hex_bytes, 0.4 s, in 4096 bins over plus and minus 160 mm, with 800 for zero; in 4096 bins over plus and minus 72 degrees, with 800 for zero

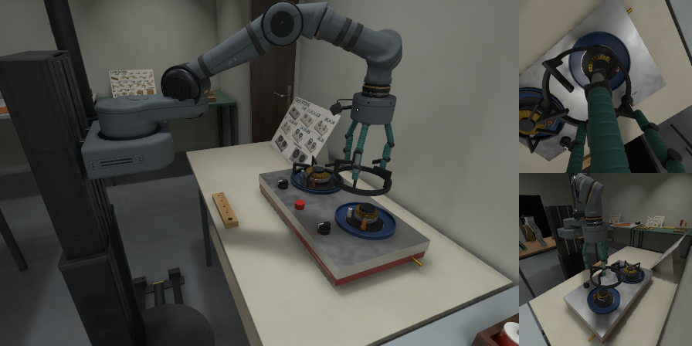R 283 339 707, 0 100 0, 45 0 -89, 96. Base. Camera 588, 0 45 89, 100 -1 0

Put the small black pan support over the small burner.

7F7997B8180080080051F800800800
